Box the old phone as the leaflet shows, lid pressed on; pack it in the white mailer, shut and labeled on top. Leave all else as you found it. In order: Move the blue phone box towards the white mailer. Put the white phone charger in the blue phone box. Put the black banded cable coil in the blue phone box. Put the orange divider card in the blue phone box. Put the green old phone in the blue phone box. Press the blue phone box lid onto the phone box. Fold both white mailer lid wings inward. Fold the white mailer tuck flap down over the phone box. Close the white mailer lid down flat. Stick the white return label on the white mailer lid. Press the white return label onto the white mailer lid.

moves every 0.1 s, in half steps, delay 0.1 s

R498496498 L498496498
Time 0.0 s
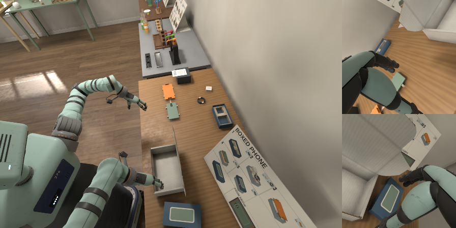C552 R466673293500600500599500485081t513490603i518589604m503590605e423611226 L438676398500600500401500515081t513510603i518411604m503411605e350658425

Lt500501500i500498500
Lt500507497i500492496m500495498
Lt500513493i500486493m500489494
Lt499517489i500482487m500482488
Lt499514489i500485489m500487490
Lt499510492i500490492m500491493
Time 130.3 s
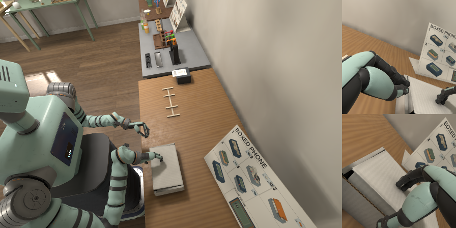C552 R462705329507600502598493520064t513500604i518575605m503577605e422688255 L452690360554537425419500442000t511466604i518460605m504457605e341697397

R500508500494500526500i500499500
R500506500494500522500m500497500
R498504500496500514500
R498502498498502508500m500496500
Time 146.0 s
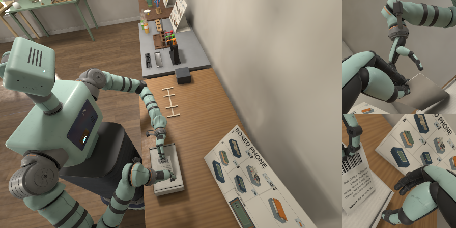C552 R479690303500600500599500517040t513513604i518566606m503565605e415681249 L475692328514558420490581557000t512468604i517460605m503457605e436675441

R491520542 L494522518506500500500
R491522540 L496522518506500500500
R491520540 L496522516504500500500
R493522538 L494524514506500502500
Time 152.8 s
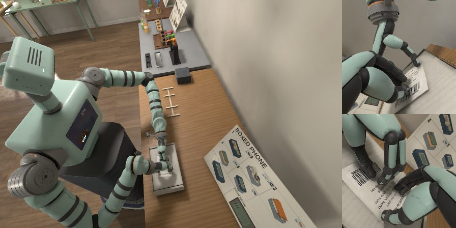C552 R475707317501600501598498518040t513513604i518566606m503566605e409688256 L475707330510582444485557581005t513465602i518448606m503448605e452658439

R502504484 L496502512t499514503
R502504484 L496502516t499516504
R500502486 L496502514t499517504
R500498488m500502501 L496498512t498519504
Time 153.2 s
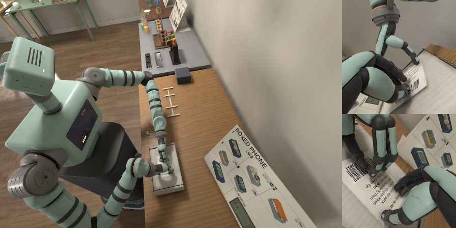C552 R476707314501600500598499518039t513513604i518565605m503564605e409687254 L474707333510582444485557581005t514466602i518448606m503448605e450658442

R500480490i499501501 L498482508t498520504
R500454490 L498460508t498520503
R504436478 L496440516t498515502
R505426462 L492426526t500498500
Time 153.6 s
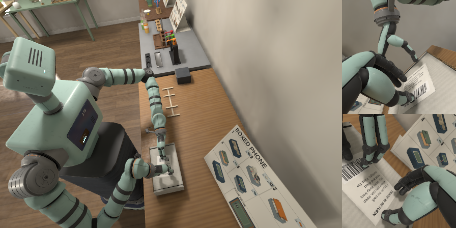C552 R476699310501600500598499518041t513513604i517566606m503566606e411685252 L474699335510582444485557581024t512485606i518448606m503448605e452651445

R505426450 L489424532t501490499
R507432448m500499500 L489428534t501488498
R505446456 L493442528
R503462470 L494460520
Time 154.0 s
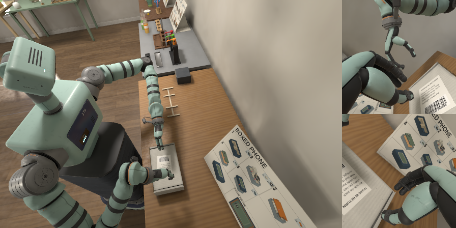C552 R478685300501600501598499518040t513513604i517566606m503566606e414679246 L473685342510582444485557581014t513475605i518448606m503448605e451637452

R502478484 L496480510
Lt500499500
hold
hold
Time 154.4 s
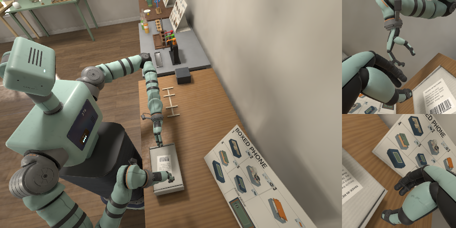C552 R478683298501600500598499518040t513513604i517566606m503565606e415677244 L472682343510582444485557581013t513474604i518448606m503448605e451635454

hold
R498498500
hold
hold
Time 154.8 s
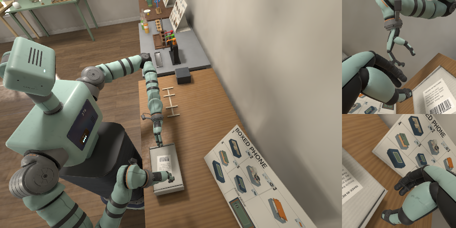C552 R478683298501600500598499518040t513513604i517566606m503565606e415677244 L472682343510582444485557581013t513474604i518448606m503448605e451635454

hold
hold
hold
hold
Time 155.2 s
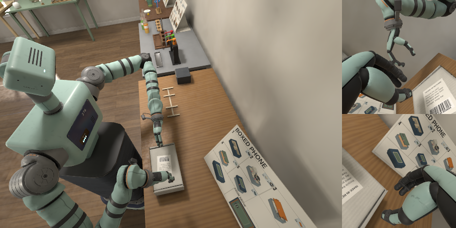C552 R478683298501600500598499518040t513513604i517566606m503565606e415677244 L472682343510582444485557581013t513474604i518448606m503448605e451635454

done
